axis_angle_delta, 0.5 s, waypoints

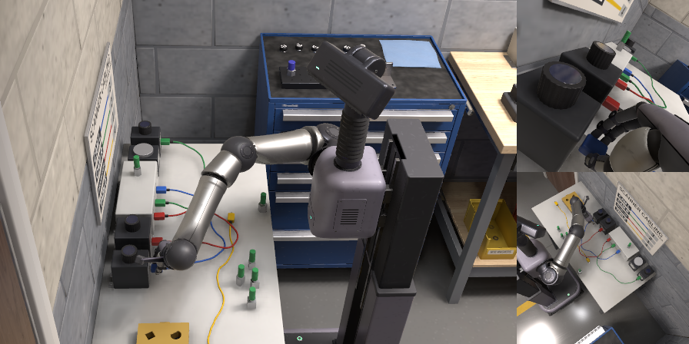R 520 91 52, 34 -5 -94, -3 -100 4, 14, tips 10 27 104, 20 53 105, 4 54 105, -9 36 47. Base. Camera 393 1214 1311, -8 -76 -64, -100 6 5

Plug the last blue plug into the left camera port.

position: 1.2 0.1 0.0; rotation: 0.13 -0.55 -0.82 0.6; gripper: 0.0; thumb: 0.6 2.8 -1.3; index: -0.2 -1.4 -0.5; middle: 0.1 -1.4 -0.6; ring: 0.0 0.0 0.0
base: 0.0 0.0 0.0
